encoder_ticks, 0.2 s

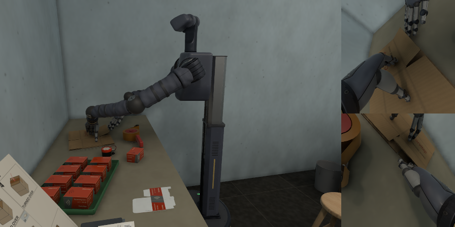R joints 30 46 -48 101 49 -64 9, 488 -221 820, -18 -11 -98, 83 52 -21, 28, tips 55 104 74, 26 139 102, 5 155 100, -17 145 97, -39 122 87. L joints 58 9 -70 45 89 -48 -53, 632 -14 822, 3 -6 -100, -32 95 -7, 96, tips 15 12 123, 21 -106 124, 4 -106 126, -13 -107 122, -28 -104 102. Torso joints 751. Base. Camera 254 1364 1320, -7 -97 -25, -100 7 1
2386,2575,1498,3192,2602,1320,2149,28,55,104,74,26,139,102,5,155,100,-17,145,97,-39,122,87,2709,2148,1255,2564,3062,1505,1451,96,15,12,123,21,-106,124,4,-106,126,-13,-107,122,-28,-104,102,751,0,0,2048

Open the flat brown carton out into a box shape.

2409,2548,1494,3150,2608,1317,2130,29,55,104,74,26,143,97,5,156,99,-18,145,97,-40,124,84,2694,2126,1267,2511,3084,1505,1394,88,15,-10,127,21,-106,124,5,-96,128,-13,-107,122,-28,-104,102,750,0,0,2048
